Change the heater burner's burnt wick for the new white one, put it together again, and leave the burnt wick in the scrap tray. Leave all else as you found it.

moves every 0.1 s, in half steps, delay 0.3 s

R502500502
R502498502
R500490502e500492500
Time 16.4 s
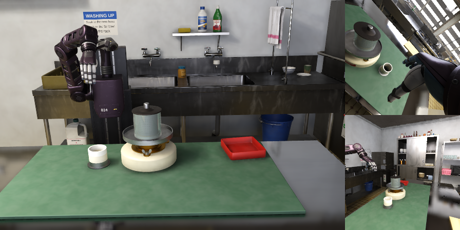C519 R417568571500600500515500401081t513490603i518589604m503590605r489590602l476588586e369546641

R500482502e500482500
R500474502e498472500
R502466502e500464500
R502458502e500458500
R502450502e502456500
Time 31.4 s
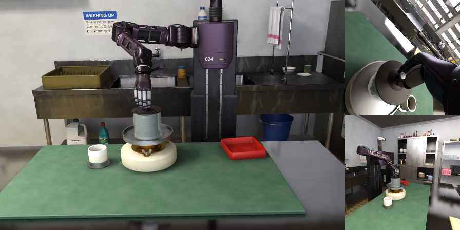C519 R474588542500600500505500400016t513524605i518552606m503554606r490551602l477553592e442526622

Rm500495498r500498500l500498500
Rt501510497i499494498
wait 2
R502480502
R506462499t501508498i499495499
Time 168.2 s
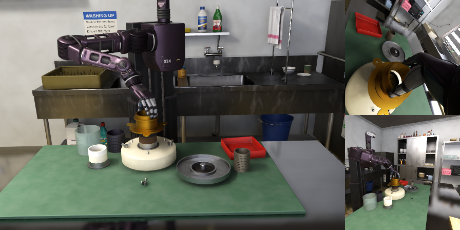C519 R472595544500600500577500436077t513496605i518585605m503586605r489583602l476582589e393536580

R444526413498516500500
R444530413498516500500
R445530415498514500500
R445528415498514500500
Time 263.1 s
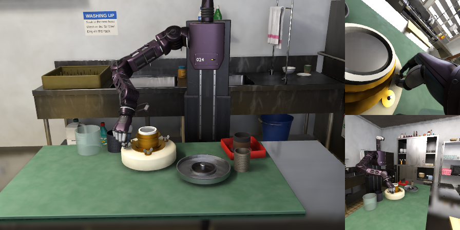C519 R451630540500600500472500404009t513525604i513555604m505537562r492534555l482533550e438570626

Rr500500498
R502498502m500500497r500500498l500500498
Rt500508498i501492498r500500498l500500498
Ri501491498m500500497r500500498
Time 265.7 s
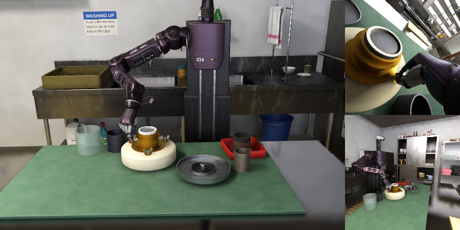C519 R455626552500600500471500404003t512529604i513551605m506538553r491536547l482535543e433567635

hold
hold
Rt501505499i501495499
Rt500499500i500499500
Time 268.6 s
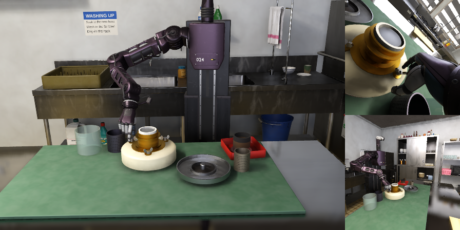C519 R454627555500600500487500401037t512505604i512573605m506536562r492534555l482533550e431564638

R500498508500490500500
R495498507500492500500
R487500509
R487498515
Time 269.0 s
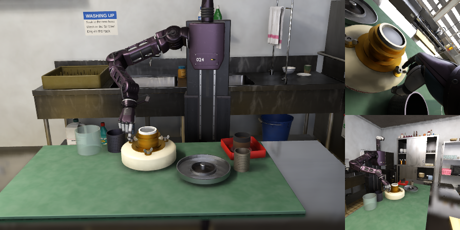C519 R454626557500600500493500400037t512505604i512573605m506536562r492534555l482533550e430562639

R488498523
R497500527
R504500532
R514500530i500495500
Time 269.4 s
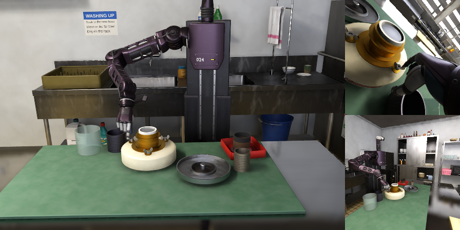C519 R451626559500600500496500400038t512505604i513575605m506536562r492534555l482533550e429560641

R525500524
R533500512i501493500
R538500499
R536500485i501495501
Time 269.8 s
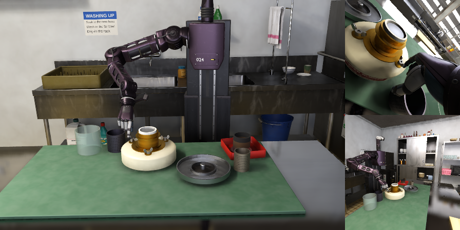C519 R452626565500600500496500400039t512505604i512576605m506536562r492534555l482533550e428558645

R528498474i501498501
R516500466i501501501
R501500465i501505500
R490500469i500507500
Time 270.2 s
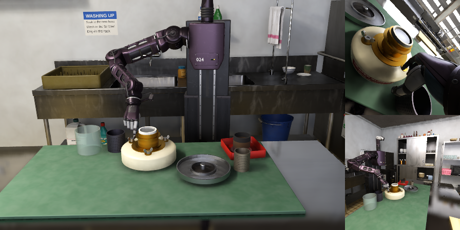C519 R459626564500600500495500400034t512505604i512567605m506536562r492534555l482533550e429560644

R477500478i499508500
R471500487i499508499
R467500500i499507499
R468500512i499507499
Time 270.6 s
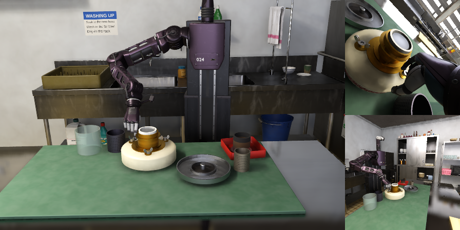C519 R458626558500600500496500400034t512505604i514568606m506536562r492534555l482533550e431563640

R472500524
R484500532i498501500
R497500535i498497500
R510500533i498495500
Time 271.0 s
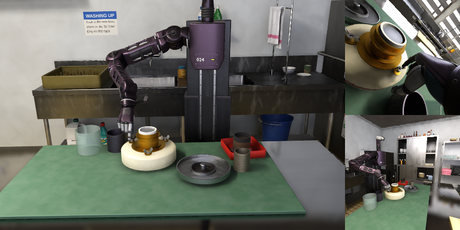C519 R452626558500600500496500400039t512505604i514577605m506536562r492534555l482533550e430561641

R523500526i499493501
R532500516i500492501
R535498503i501491501
R537500491i501492501
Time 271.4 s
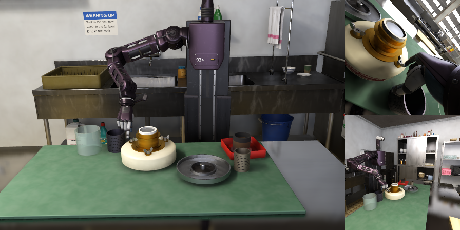C519 R452626564500600500496500400040t512505604i511580604m506536562r492534555l482533550e428558645

R533500479i502494501
R523500471
R512500465i502500500
R498500468i502504500
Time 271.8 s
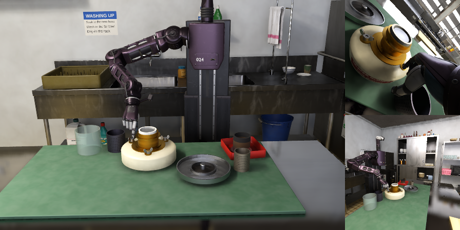C519 R458626564500600500495500400036t512505604i511570605m506536562r492534555l482533550e429560645

R484500472i501506500
R475500485i501508500
R469500496i500508499
R467500508i499508499
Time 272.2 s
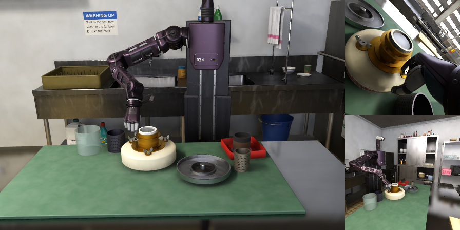C519 R459626558500600500496500400033t512505604i513566606m506536562r492534555l482533550e431564640

R469500518i499507499
R477500527
R488500535i498500500
R505500534i498496500
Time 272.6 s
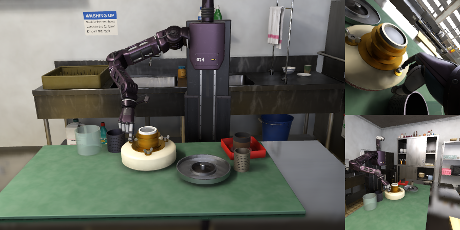C519 R453627558501600500496500400038t512505604i515575605m506536562r492534555l482533550e430562640

R516500530i497494501
R527500521i498492501
R534498510i499491501
R538500497i501490501e504508487
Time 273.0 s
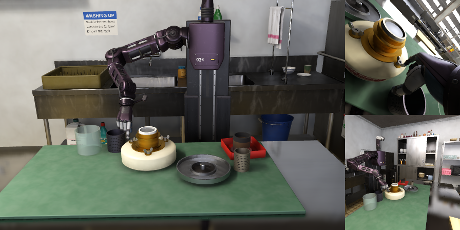C519 R451627564500600500496500400041t512505604i513581604m506536562r492534555l482533550e428559645

R536500485i502492501
R530500476i502494501
R519500470i502498500
R504500467i502502500
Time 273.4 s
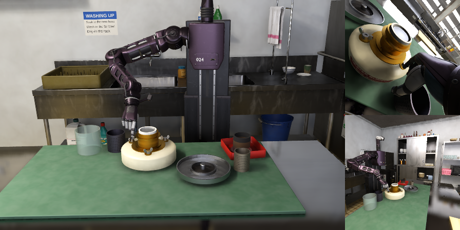C519 R457627565500600500495500400037t512505604i510572605m506536562r492534555l482533550e429559645

R488500470i502505500
R477500478i501508500
R471500489i500509500
R468500502i499509500
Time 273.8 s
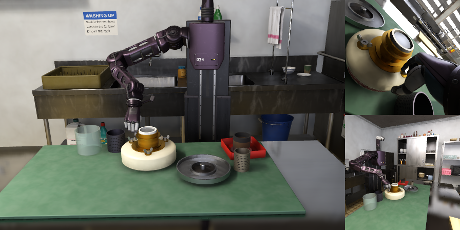C519 R459627559500600500496500400033t512505604i513565605m506536562r492534555l482533550e431563640

R468500514i499508499
R474500523
R485500529
R495500527i498498500
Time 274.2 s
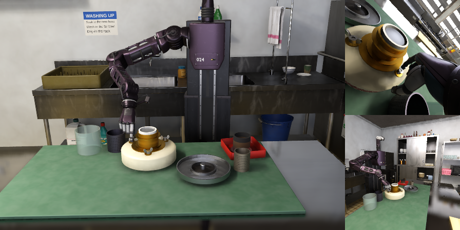C519 R454627557501600500496500400037t512505604i515574606m506536562r492534555l482533550e430562640

Ri497495501
Ri497493501
Ri498491501
Ri499490501
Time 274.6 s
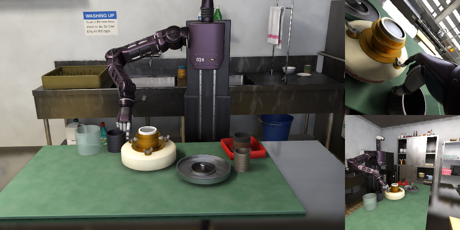C519 R451627562500600500496500400041t512505604i514581604m506536562r492534555l482533550e429559644

Ri500490501
Ri501491501
Ri501491500
Ri502492500
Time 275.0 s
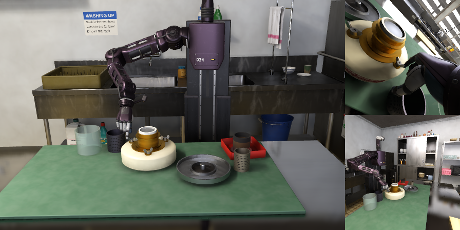C519 R451627562500600500496500400039t512505604i511577605m506536562r492534555l482533550e429559644

Ri502492500
hold
R505498505
R508498509
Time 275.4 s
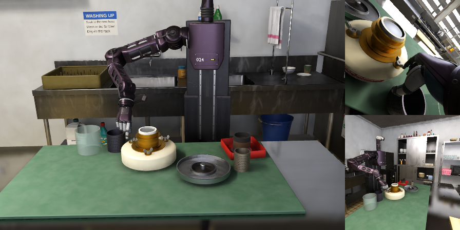C519 R450627562500600500496500400037t512505604i512573605m506536562r492534555l482533550e429559644

R509500513
hold
Ri502494500
R505498507
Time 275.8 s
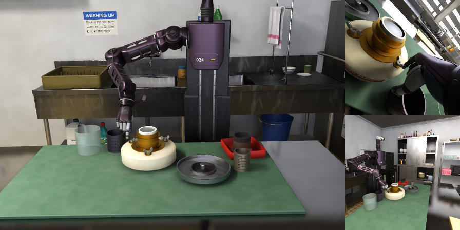C519 R451627562500600500495500400037t512505604i512573605m506536562r492534555l482533550e428558644

hold
Ri502493501
R505498503
R503496495
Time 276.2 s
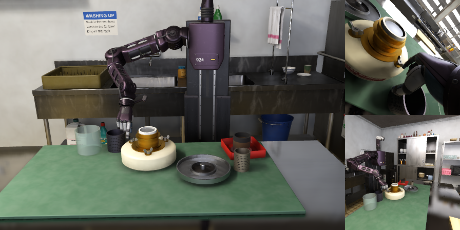C519 R451627563500600500495500400037t512505604i512574605m506536562r492534555l482533550e428558645

R500492490
R500476492i501493500
R502456498
R502436502i500499499
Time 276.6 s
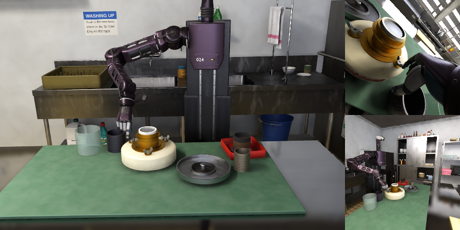C519 R450626562500600500495500400036t512505604i513572606m506536562r492534555l482533550e428558644

R502428502i499504499
R502434500i499506500
R502452500i499506500
R502474500
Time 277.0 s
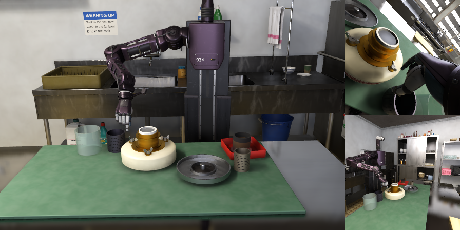C519 R450617562500600500496500400034t512505604i514567605m506536562r492534555l482533550e427555645

hold
hold
hold
Ri500501500m500500501
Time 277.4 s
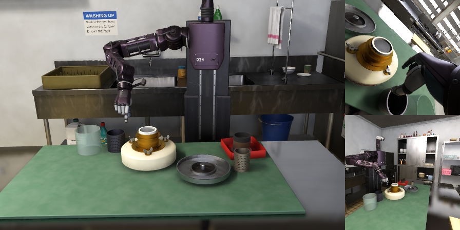C519 R450608562500600500496500400037t512505604i513573605m506536562r492534555l482533550e426550646

Rt500496501i501505501m499501512r500500503l500500501
Rt500490500i503511500m498511529r499502524l501498513
Rt500486499i504513499m498536539r498526544l499510533
Rt501488498i504510498m499546530r498550543l494538539
Rm500541515r499550524l494552524
Rm500524502r499535504l495541506
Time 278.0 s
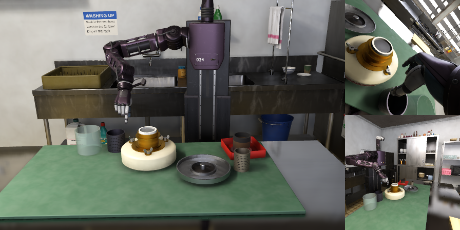C519 R450608562500600500496500400049t512499605i514581606m504540583r491532569l483531557e426550646

Rt500499500m500511500r500516498l499522495
Rl500509496
R502494500t500512502i500491502m500492500r500494499l501495502
R506474499498500500500t500517501i500484501m500488500r500488500l500490504
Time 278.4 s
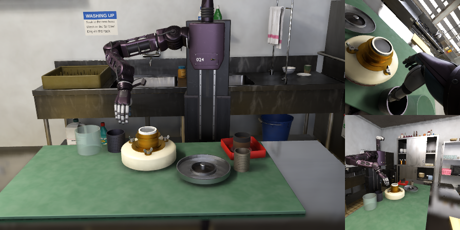C519 R450608562500600500496500400081t513490603i518589604m503587605r489586603l476580590e426550646

R518456497496498501500i500485501m500489500r500489500
R549458489488496500500t500510500i500489500m500488500r500488500l500490502
R577476479479494498500t500512500i500488500m500488500r500489500l500487500
R595508473475492497500t500514500i500488500m500488500r500489500l500489500
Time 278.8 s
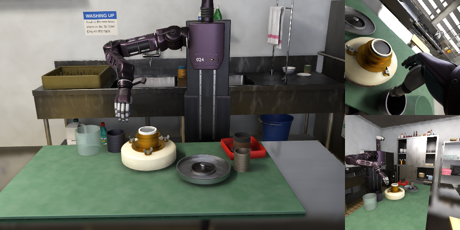C519 R451605561500600499496499400064t513502605i517577606m503580605r489581602l477577591e426550646

R601532472473492497500t500513500i500489500m500488500r500488500l500490499
R603544472471492497500t500509500i500494500m500488500r500488500l500495500
R605544474471492497500t500503500i500494500m500495500r500495500l500496500e536582466
R603542474471492499500i500498500m500497500r500494500
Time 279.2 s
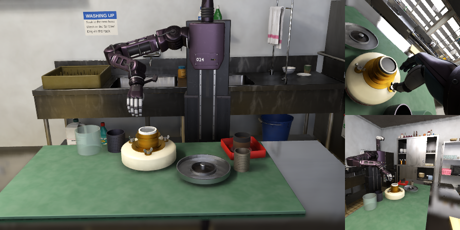C519 R467603557502599485500485401036t513516605i517563606m504566605r490568602l477563592e427554643

R601542472471492499500t500504499i500495499m500499499
R601544472471492497500t500501500i500499500m500499500
R601544472471492497500t500505499i500497499m500498499
R601544474471492497500t500508498i500495499m500497499
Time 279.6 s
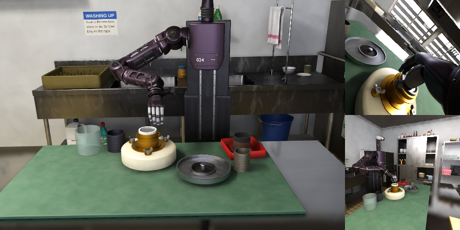C519 R488612550504594465506465406024t513521605i517557606m504558606r489558602l476558592e435571635

R601544474471492497500t500502500i500499500m500499500e586576493
R601546472471492499500t500497501i500502501m500499501
R591544474473492499500m500500501
R566546481482494500500
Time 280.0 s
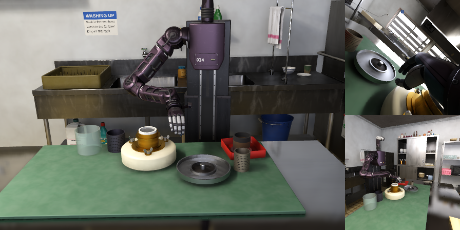C519 R509621543509585448510447416014t513528603i517552604m504556604r490556602l476558592e451590633

R539544490490496500500
R516526497
R506510499
hold
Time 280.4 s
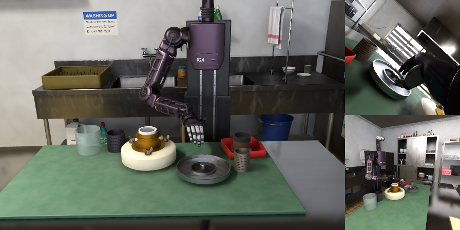C519 R525630538512575435513434426020t513523605i517555606m504556605r490556602l476558592e469603633

R500500500
hold
hold
R504520499
R506540497t500502500i500498500m500499500r500497500l500496500
